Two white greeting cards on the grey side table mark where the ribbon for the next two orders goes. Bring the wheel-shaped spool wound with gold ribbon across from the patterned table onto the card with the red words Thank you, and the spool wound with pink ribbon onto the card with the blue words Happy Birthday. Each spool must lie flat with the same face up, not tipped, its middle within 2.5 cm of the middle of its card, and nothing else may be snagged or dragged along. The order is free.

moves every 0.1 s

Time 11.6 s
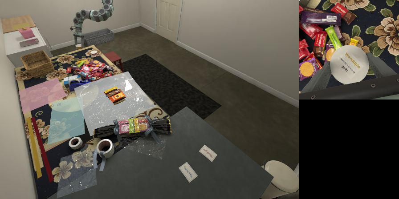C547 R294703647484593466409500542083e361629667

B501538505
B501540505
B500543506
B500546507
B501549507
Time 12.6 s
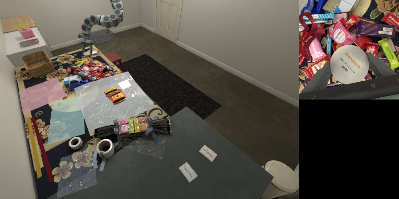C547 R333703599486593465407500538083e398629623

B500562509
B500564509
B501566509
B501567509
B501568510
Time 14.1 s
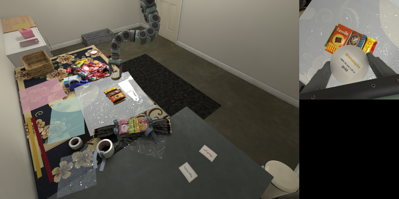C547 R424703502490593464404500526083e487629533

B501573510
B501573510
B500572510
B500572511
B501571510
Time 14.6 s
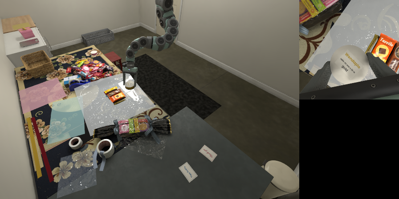C547 R459703472491593463403500523083e520629505

B501570510
B500568510
B500567509
B501565509
B501563509
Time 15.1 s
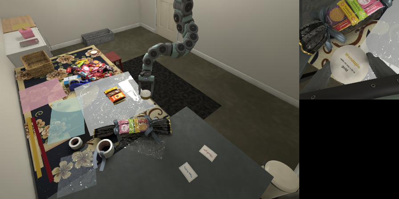C547 R492703444493593463402500519083e552629480

B501562509
B500560508
B500558508
B501556508
B501554508
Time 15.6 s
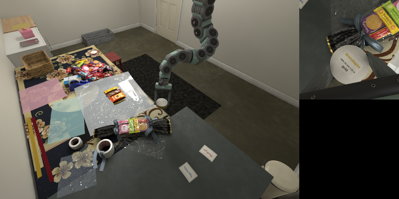C547 R522703421494593463401500516083e580629458

B500551507
B500548507
B501545506
B501543506
B500540506
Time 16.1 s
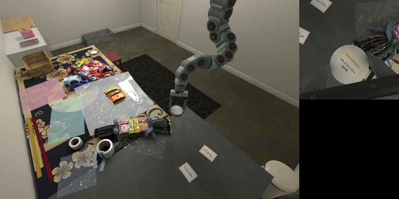C547 R546703403495593463401500513083e604629442

B500537505
B501534505
B501531504
B500528504
B500525504
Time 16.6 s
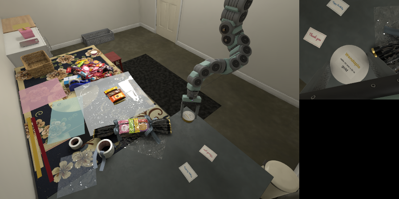C547 R564703391496593462401500511083e620629431

B500522503
B500518502
B500515502
B500512502
B500508501
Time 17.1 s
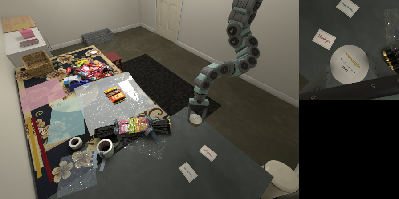C547 R573703385496593462401500510083e629629426

B501504501
hold
hold
hold
hold
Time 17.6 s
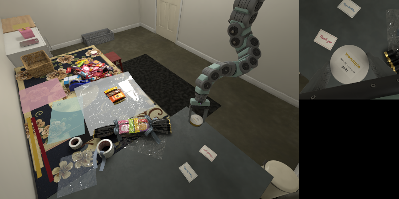C547 R574703384496593462401500510083e630629425

R504501493500499500500
R510503485500498500500
R518506474500495500500
R524511465500492500500
R527515460500490500500
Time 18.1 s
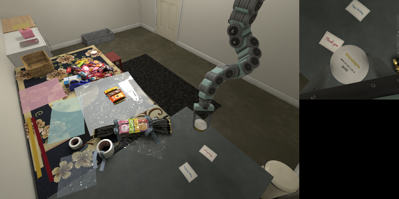C547 R580707374499593463400500503083e632629421

R527518460500489500500
R526523462500489500500
R526528465499489500500
R522532468499489500500
R519537473499491499500
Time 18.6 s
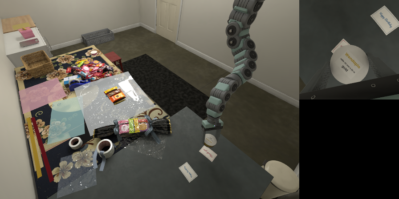C547 R593721354505594465401499483083e629635415

R514541479499495499500
R510544488
R505537493498499500500
R502528499
R500519500
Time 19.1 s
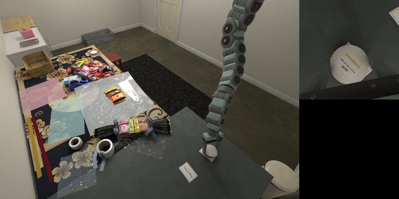C547 R598741348507594465403499477083e616643414

R500512501
R501506501
hold
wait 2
R500500500500500500528
hold
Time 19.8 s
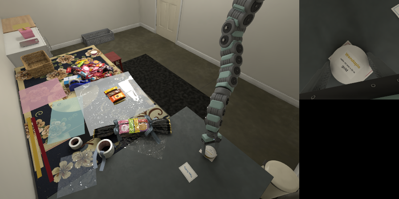C547 R598744348508593465403500478083e613644415

hold
hold
hold
hold
hold
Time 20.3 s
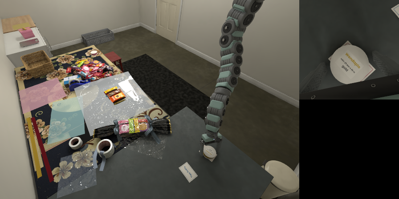C547 R598744348508593465403500478110e613644415

hold
R500499500
R500492500
R500483500
R499470501500501500500
R497460505
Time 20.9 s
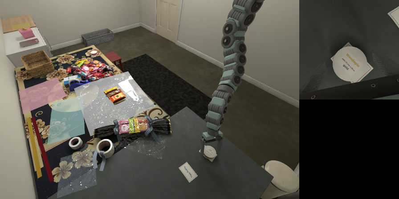C547 R597737348508593464402500478110e620642415

R492454510501504500500
R487454514501507500500
R481459521501510500500
R476466528501511500500
R472473533501512500500
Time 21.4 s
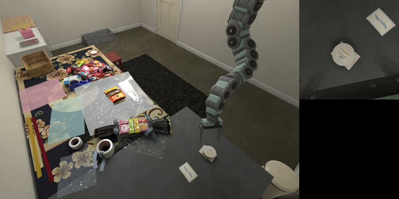C547 R589714358503593463400500492110e631632416

R467478535501513500500
R466484538501513500500
R466488539500513500500
R466492540500513499500
R464494540501512500500
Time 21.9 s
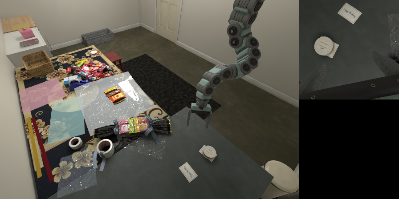C547 R572705378494592462401500515110e628629422

R464496539501511500500
R467497537500509500500
R474499530500506500500
R483499520501503500500
R491499509
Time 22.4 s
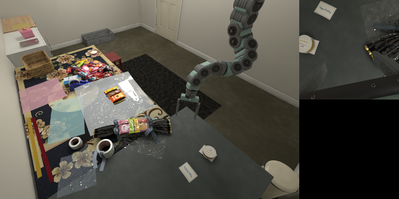C547 R557704395489592463404500529110e620631426

R497500503
hold
hold
hold
B500499500
B500496499
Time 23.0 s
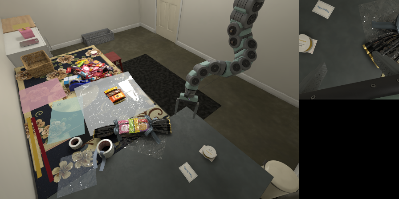C547 R556704395489593464404500529110e619631426

B500492498
B499488497
B499484496
R500500500 B499480496
B499477495
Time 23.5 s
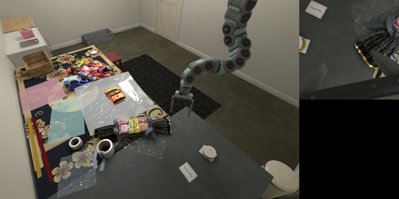C547 R548704402489593464405500530110e612631431

B499473494
B498469493
B498465492
B498462491
B498459490
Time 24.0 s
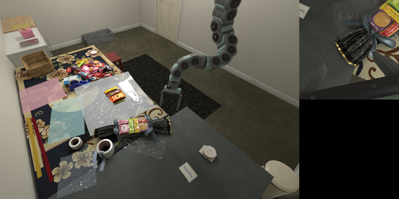C547 R529704416487593464406500533110e596631443

B497455489
B497452489
B497449489
B497446488
B497444487
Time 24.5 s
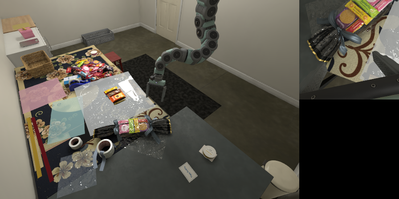C547 R503704438486593465407500538110e571631462

B497442486
B496439486
B496436485
B496435485
B496433485
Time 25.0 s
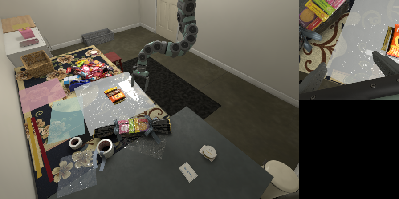C547 R472704468484593466410500543110e542631487

B496432484
B496430484
B495429484
B495428483
B495428483
